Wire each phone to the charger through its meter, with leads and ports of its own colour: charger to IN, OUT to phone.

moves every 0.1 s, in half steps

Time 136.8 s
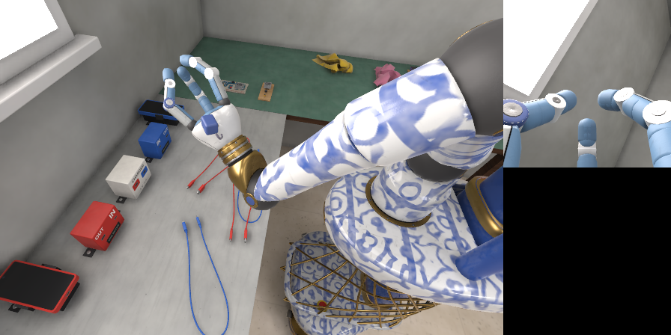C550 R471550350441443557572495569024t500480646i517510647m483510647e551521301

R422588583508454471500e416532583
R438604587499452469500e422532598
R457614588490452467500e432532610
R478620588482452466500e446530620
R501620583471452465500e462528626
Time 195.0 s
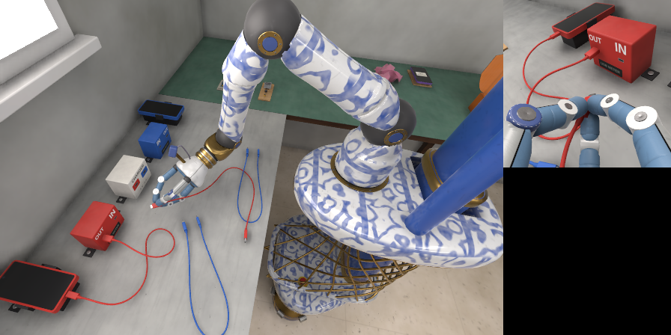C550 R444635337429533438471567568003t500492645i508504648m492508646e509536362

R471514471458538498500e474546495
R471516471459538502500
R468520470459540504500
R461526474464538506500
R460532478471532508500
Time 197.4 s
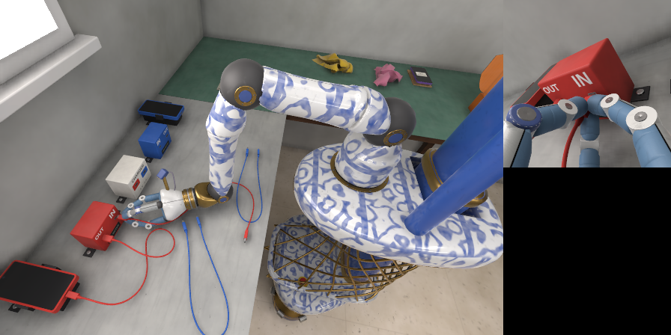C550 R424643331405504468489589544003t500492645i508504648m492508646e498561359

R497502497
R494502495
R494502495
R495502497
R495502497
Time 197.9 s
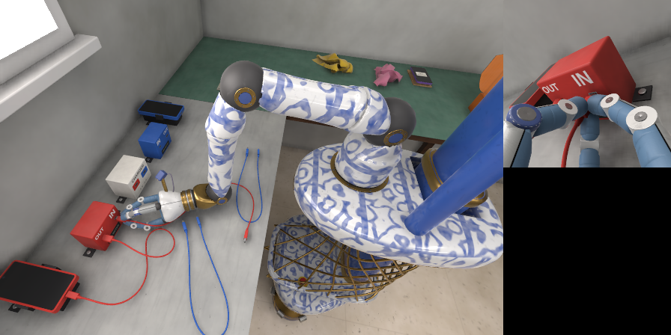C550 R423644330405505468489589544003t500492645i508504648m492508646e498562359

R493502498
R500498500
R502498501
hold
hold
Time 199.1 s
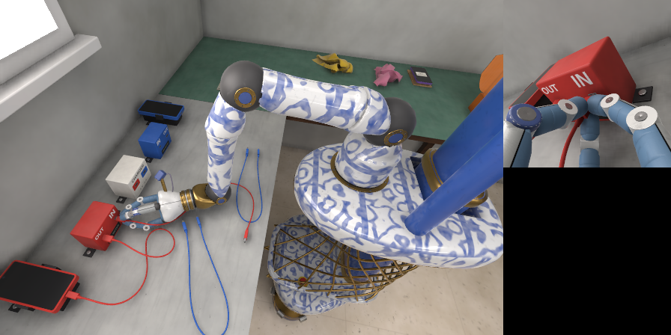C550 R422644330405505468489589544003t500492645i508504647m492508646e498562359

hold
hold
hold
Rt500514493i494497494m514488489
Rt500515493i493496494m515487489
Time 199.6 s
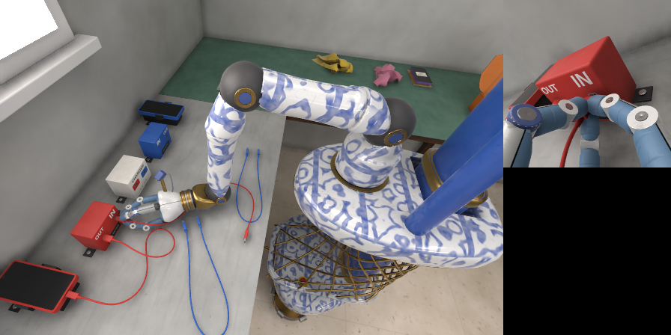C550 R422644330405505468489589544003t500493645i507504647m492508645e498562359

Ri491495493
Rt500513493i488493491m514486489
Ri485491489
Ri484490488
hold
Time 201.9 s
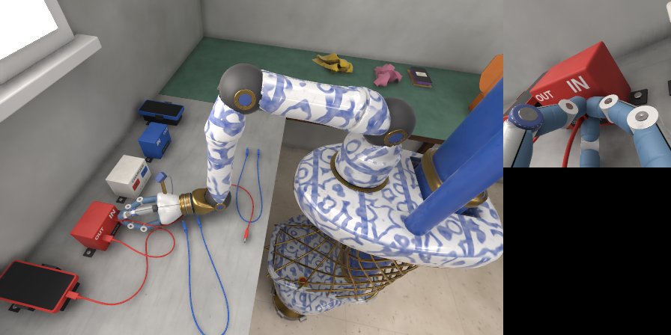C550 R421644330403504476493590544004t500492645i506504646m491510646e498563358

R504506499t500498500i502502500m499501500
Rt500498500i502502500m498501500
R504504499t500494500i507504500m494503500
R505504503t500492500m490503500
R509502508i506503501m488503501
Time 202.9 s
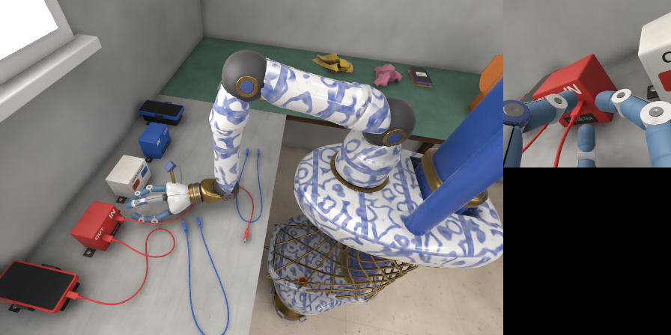C550 R427640337403504476493590544027t500481647i515509646m476513647e499558362

R530438518m506497500e521440508
R528444511m508496499e523444506
R524456503
R515474500
Rm502499500
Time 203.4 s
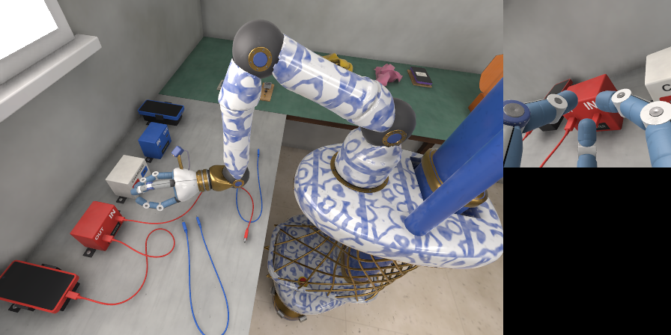C550 R433628339403504476493590544022t500481647i515509646m483510646e504546363

R500498500
hold
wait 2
R506500500504494499500t500499500i502501500m499501500
R516498504510486497500
R531498507521476494500
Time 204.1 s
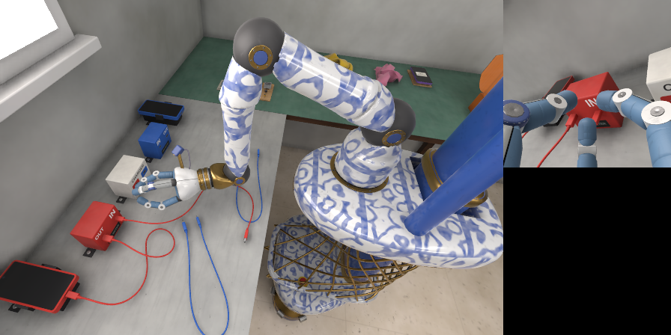C550 R435627339404505472491588546023t500481647i516510646m483510647e505544364

R545498510529466492500
R551496510533460492500
R553496511536458494500
R555498509538456495500e525460501
R555500509539456497500e524464497
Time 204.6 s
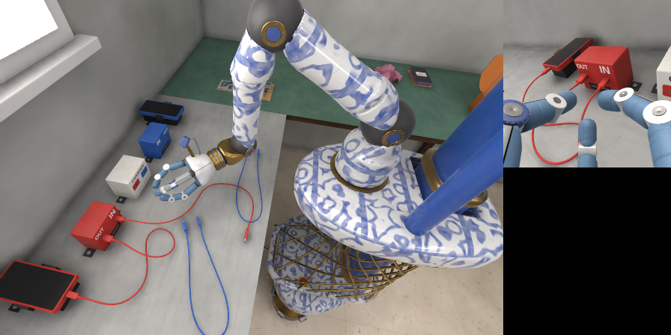C550 R448627341419523446477572565024t500480647i517510646m483510647e511534366

R554502507537456499500e522468498
R556502505537456504500e522472498
R554502501537456506500e523474493
R552502499535456506500e522476489
R554504499536454508500
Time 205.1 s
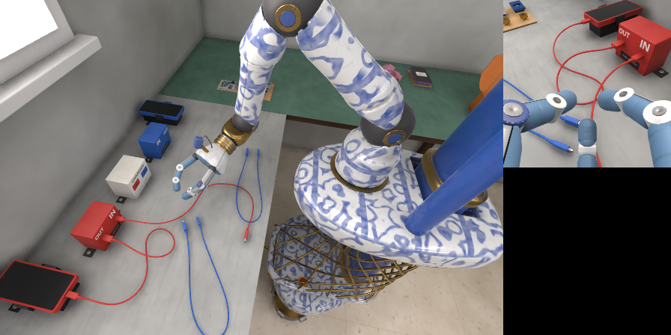C550 R463629341442541430449548571024t500480647i517510646m483510647e517526364

R553504497535454513500
R553506495534456515500
R555506494532456516500
R557506494530456518500
R557508494531454520500
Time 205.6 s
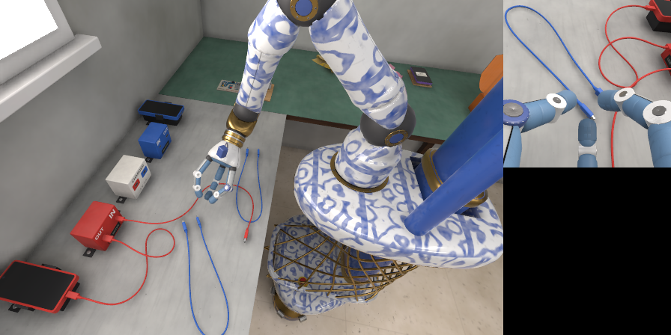C550 R478631340463557426419519555024t500480647i517510646m483510647e522521361

R556510492528454523500
R556510492526456526500
R556512492522456527500
R556514492521456527500
R555518490519456528500e502496487
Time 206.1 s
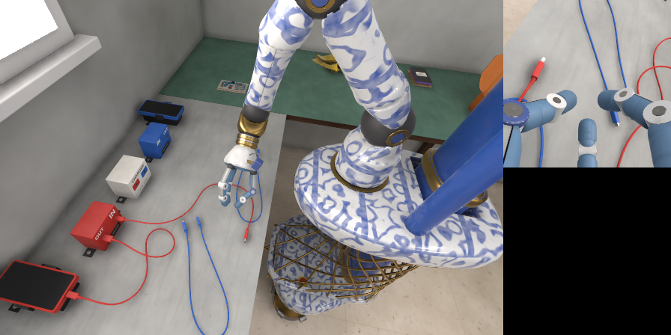C550 R493634338477566429403488521024t500480647i517510646m483510647e526517359

R557522488517456528500e498502486
R552528485512458528500
R542530488509462524500
R531524491505472517500
R519514492503484510500
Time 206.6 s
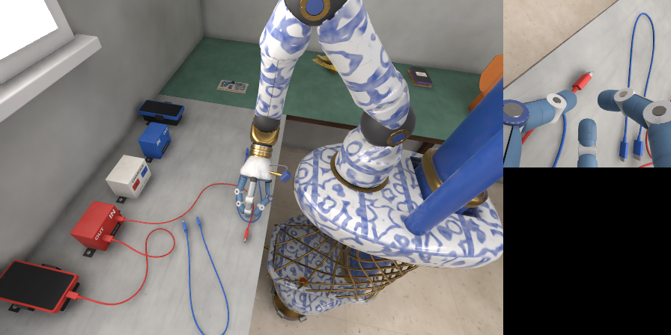C550 R504640335485569430407467487024t500480647i517510646m483510647e523520357

R509508495501492504500
hold
hold
hold
R496502493
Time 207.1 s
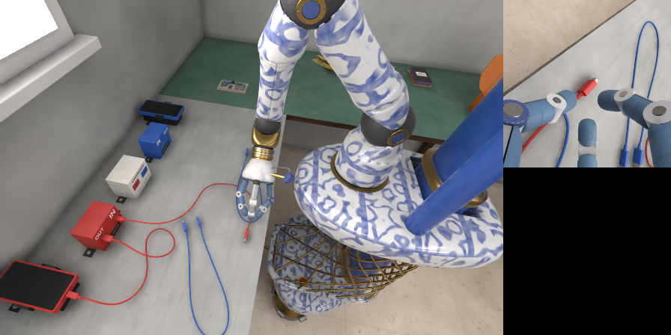C550 R506642334486569429408464482024t500480647i517510646m483510647e522521357

R494506485
R490510474
R487514468
R486520467
R488524472
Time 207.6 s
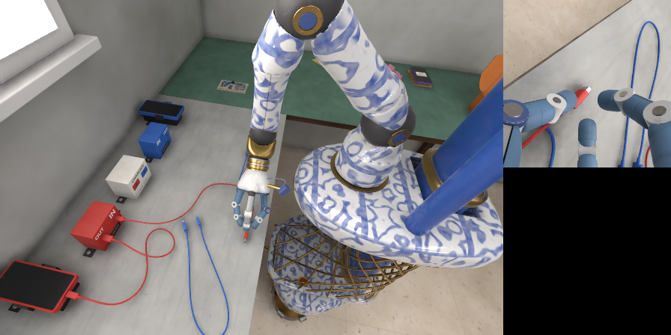C550 R503645328487569429408464482024t500480647i517510646m483510647e520523353

R493524483
R498522494
hold
hold
hold
R500500500
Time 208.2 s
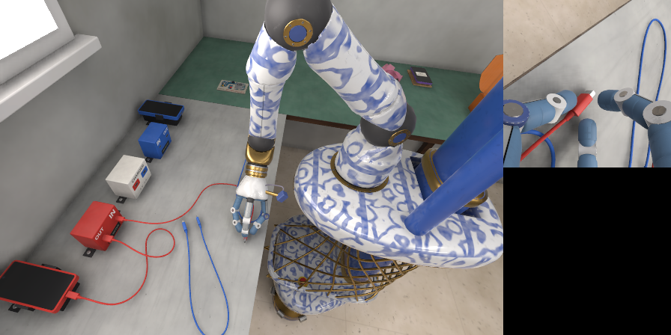C550 R502649325486569429408464482024t500480647i517510646m483510647e517527352

hold
R498504501
R498510501
R500512500
R502512499
R500498500
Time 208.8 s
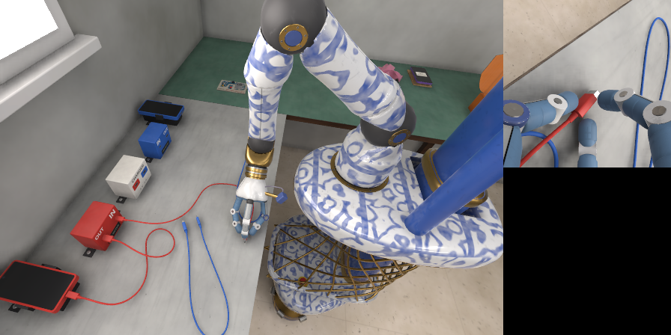C550 R503651325487569429408464482022t500483646i517510646m483511646e515529352

Rt500497501
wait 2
R500500500
hold
Rt500503500i497498500m502498500
R502502499t500504500i496498500m504497500
R504506501498500501500t500505500i496498500
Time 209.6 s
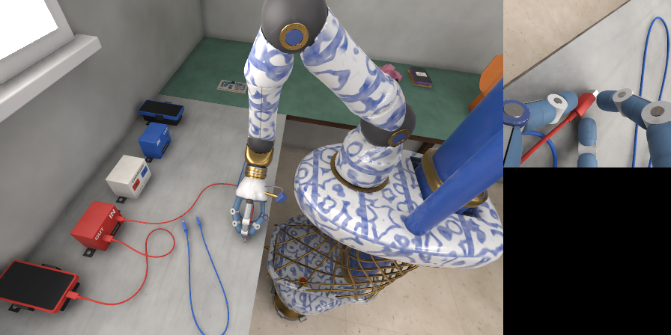C550 R502651325486569429408464482020t500483646i515509647m484509647e516528352

R504506501492500502500t500504500i496497500m504497500
R501506502488502503500t500504501i496497500m504497500
R499508502484502503500t500503501i496497500m504498500
R499508502484500503500t500498501i495498500m502499500
R499506502485500504500t500499500i499499499
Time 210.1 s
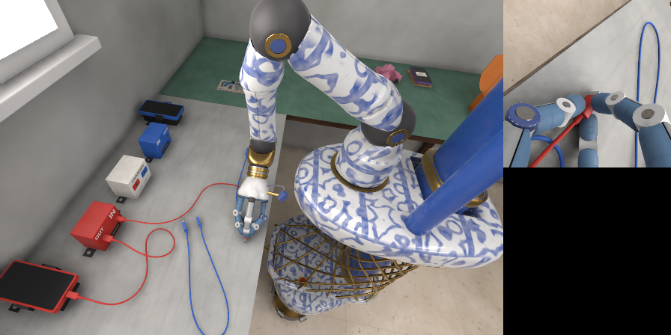C550 R503651326485561422409461487009t500489646i511506647m489508647e511534357

R499504502487500504500t500503498i493496496m506495496
R498504501490500503500t500508496i489494492m511492493
Rt500510495i487493492m513490491
hold
Rm512491493
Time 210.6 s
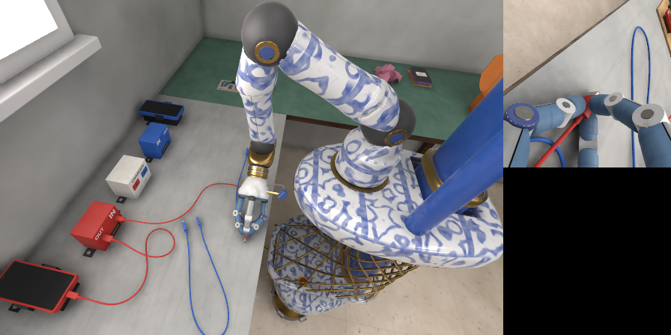C550 R503652326484555418410458489006t500490645i509505646m491507646e508538360

hold
hold
Ri499500501
Rm507494496
hold
Ri497498499m507493495
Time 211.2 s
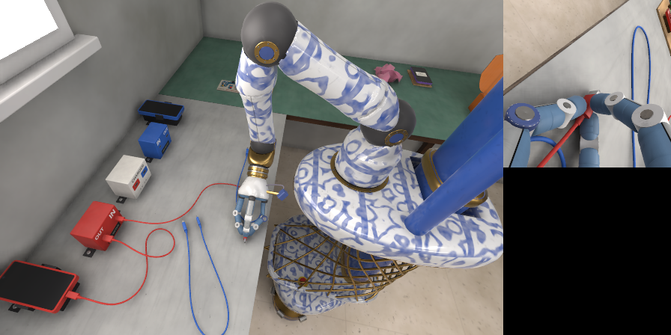C550 R503652326484555418410458489007t500490645i510506647m491508646e508538360

Rt500508496m507492495
hold
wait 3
R500484500
R495462506502504499500
R482440530510516497500i498499499
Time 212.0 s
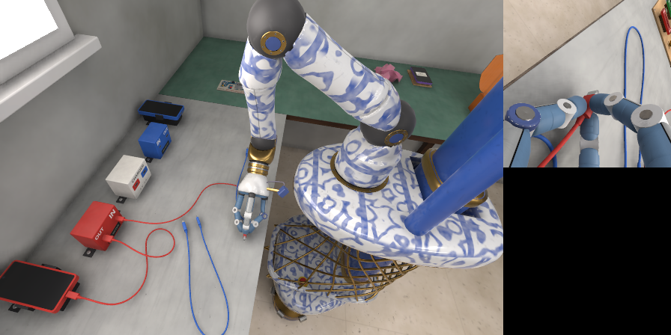C550 R502647327482557419409459491006t500491645i510506647m491508646e511534360

R464428556517530495500i499499500
R450434571517540487500e579416498
R440448574510546476500i499500500
R435466569500550471500
R436478565492550471500
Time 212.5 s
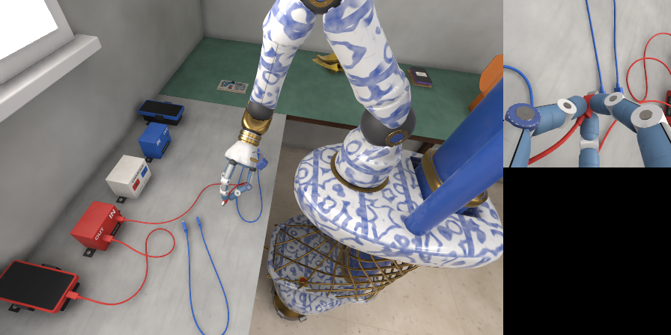C550 R488634345466568435406475524006t500491645i510506647m491508647e527517361

R438486558483550472500
R440490553478548473500
R441494548474548474500
R444496544470546477500
R446500537467546479500
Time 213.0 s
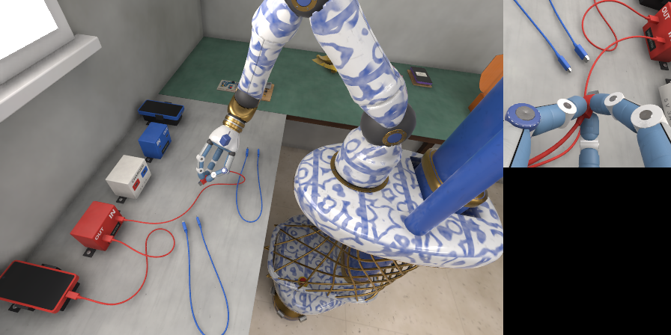C550 R472632358455562436422507562006t500491645i510506647m491508647e523520367

R447500532465544481500e473530521
R449502525463542482500
R453504518462542484500
R457506510460542485500
R459508504459540487500
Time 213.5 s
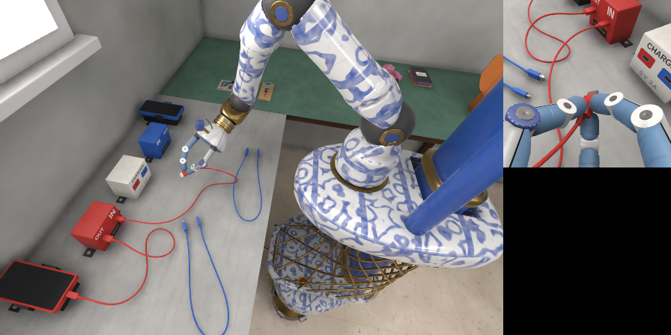C550 R459632363440549437453542578006t500491645i510506647m491508647e517528373

R462512497457538488500
R461514495455538490500
R461514488455538495500
R463516486455540496500
R462520484456540500500e470550513
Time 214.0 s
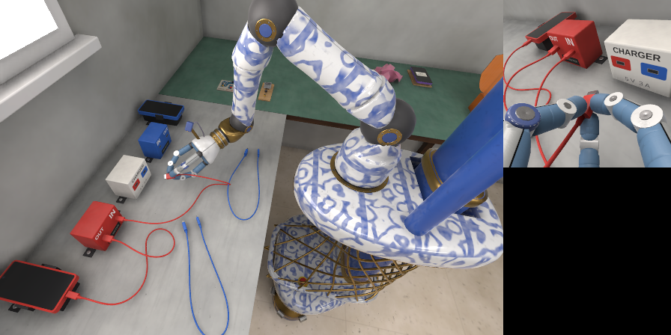C550 R448635361422529445482574565006t500491645i510506647m491508647e511538379

R459524481457538502500e467560508
R456530479462536505500
R456532479469534507500
R465528481479526506500
R475520486487516506500
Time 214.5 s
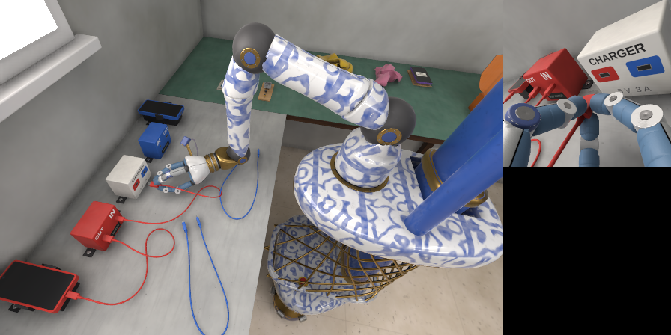C550 R438641358409513461493589546006t500491645i510506647m491508647e503553381

R490510493495508504500
hold
R501500498
hold
R498500499
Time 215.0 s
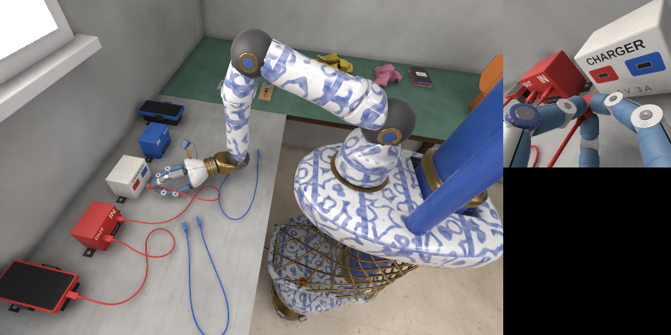C550 R436643357407510464493590544006t500491645i510506647m491508647e502556381

R494500502
R488498503499502498500
R483498505499504498500
R476498505499506498500
R476500505
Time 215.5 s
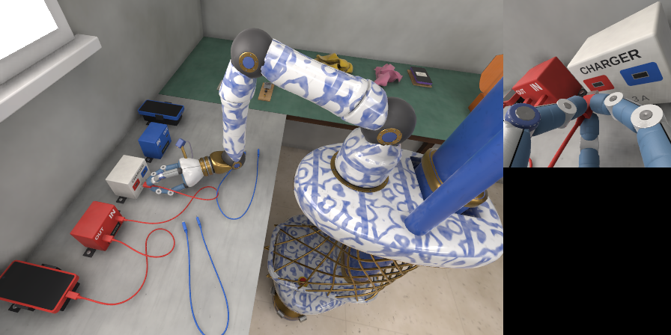C550 R433643357407511466495590544006t500491645i510506647m491508647e502556380

R480500504502502499500
hold
R496500501
hold
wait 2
R499500498
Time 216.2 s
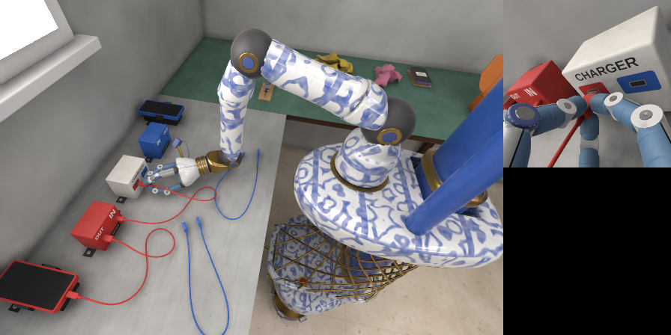C550 R430643358406512467496589544006t500491645i510506647m491508647e502556380

R497500497
R495502497
R493502498
R493504498e497504490
R495502497
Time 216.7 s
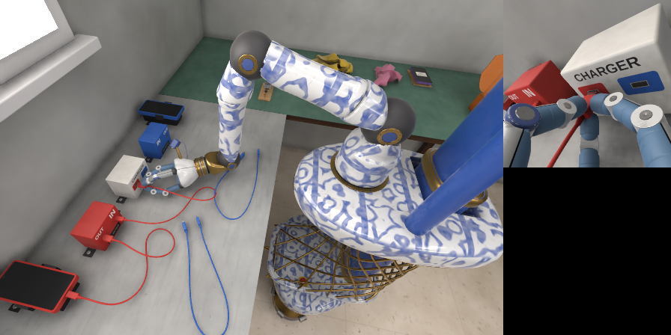C550 R429643357406512467496590544006t500491645i510506647m491508647e502557379

R494502495
R494502495
R501500502
hold
hold
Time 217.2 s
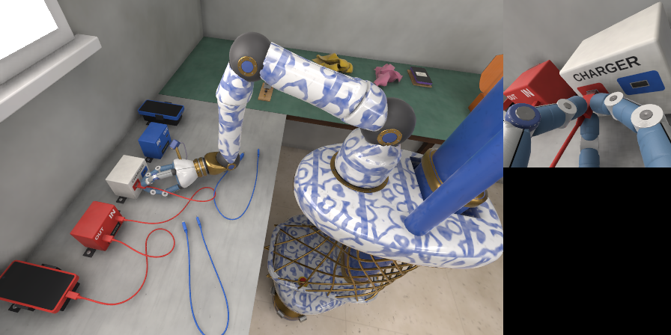C550 R428644357406512467496589544007t500491645i510506647m491508647e502557379

hold
hold
hold
R500498500
R498498499
R496498499
